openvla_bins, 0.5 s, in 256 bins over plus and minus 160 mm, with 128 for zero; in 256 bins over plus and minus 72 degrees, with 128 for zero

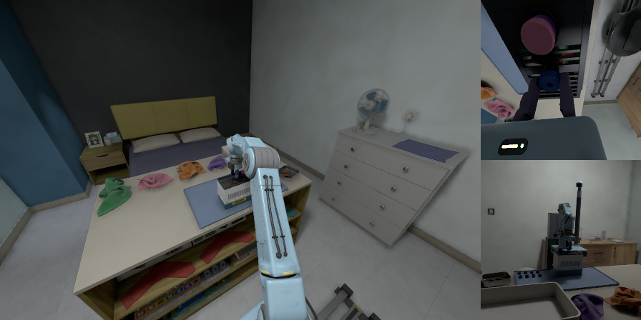R -23 87 913, -1 87 50, 60 40 -69, 32. Base. Camera 729, 0 -86 -50

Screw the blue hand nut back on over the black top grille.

116 128 127 127 216 179 5 128 128 128
